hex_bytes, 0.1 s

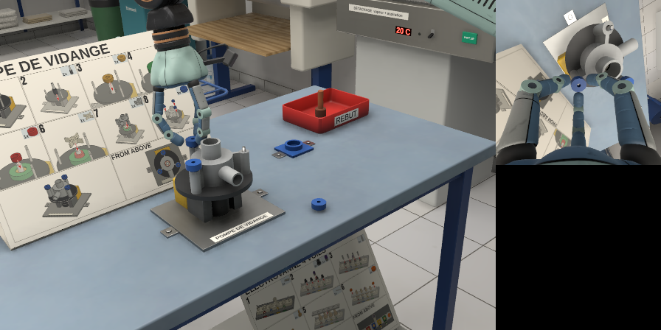R -117 382 906, 13 98 -17, -35 -11 -93, 29, tips 0 -22 146, 20 11 147, -20 12 147. Base. Camera 514, -2 44 90, 100 5 0

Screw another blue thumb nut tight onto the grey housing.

8058048127E780652BCAB800800800800800800800800800800800800
